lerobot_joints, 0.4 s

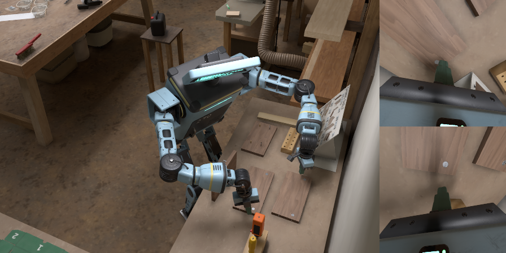R joints 113 34 -97 88 80 -70 91, 602 -168 846, 21 9 -97, 55 81 19, 0. L joints 117 32 -102 81 92 -78 111, 586 198 849, 0 0 -100, -89 46 0, 0. Torso joints 396. Base. Camera 1300 -910 2312, -62 40 -68, 58 81 -5
{"right_j1.pos": 113.2, "right_j2.pos": 34.0, "right_j3.pos": -96.6, "right_j4.pos": 87.5, "right_j5.pos": 79.6, "right_j6.pos": -69.8, "right_j7.pos": 90.5, "right_grip.pos": 0, "left_j1.pos": 117.4, "left_j2.pos": 31.9, "left_j3.pos": -102.0, "left_j4.pos": 80.7, "left_j5.pos": 91.6, "left_j6.pos": -78.0, "left_j7.pos": 111.0, "left_grip.pos": 0, "t1.pos": 395.8, "forward.pos": 0.0, "left.pos": 0.0, "turn_left.pos": 0.0}

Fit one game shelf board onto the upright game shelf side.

{"right_j1.pos": 112.8, "right_j2.pos": 32.7, "right_j3.pos": -96.4, "right_j4.pos": 86.2, "right_j5.pos": 79.1, "right_j6.pos": -66.1, "right_j7.pos": 77.4, "right_grip.pos": 0, "left_j1.pos": 117.8, "left_j2.pos": 32.7, "left_j3.pos": -102.2, "left_j4.pos": 84.7, "left_j5.pos": 91.2, "left_j6.pos": -78.1, "left_j7.pos": 80.8, "left_grip.pos": 0, "t1.pos": 394.5, "forward.pos": 0.0, "left.pos": 0.1, "turn_left.pos": 0.0}
